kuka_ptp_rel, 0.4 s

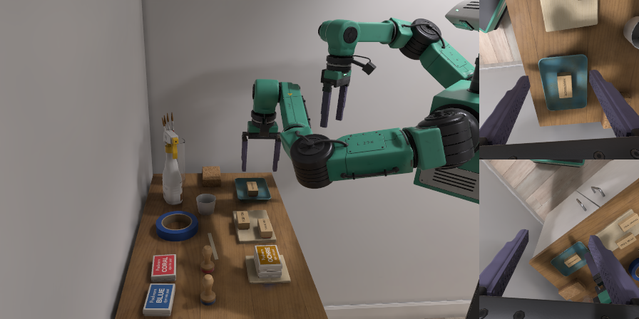R joints 127 13 -107 79 -53 91 -120, 389 35 285, 0 0 -100, 0 100 0, 80. L joints 68 34 -59 91 71 -103 3, 539 159 132, 6 -5 -100, 72 70 1, 80. Torso joints 773. Camera -65 997 600, 58 -71 -40, -77 -64 3

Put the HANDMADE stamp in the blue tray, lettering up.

R: PTP_REL {A1 0.05, A2 -0.06, A3 0.03, A4 0.04, A5 0.02, A6 0.00, A7 0.09}
L: PTP_REL {A1 -0.09, A2 0.26, A3 0.16, A4 0.49, A5 0.12, A6 -0.15, A7 0.19}
